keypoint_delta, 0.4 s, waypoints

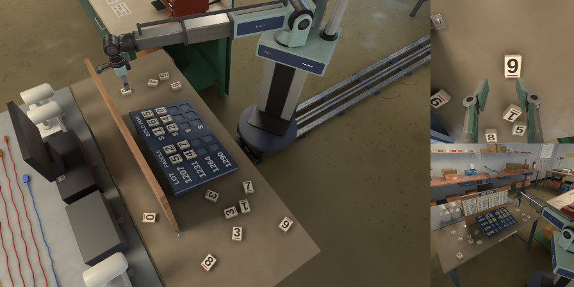R -443 1023 980, -1 100 -2, -40 1 92, 46. Base. Camera 1100, 0 85 53, 100 0 0

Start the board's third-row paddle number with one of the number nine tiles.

R481522514501500503503499504 B500500500
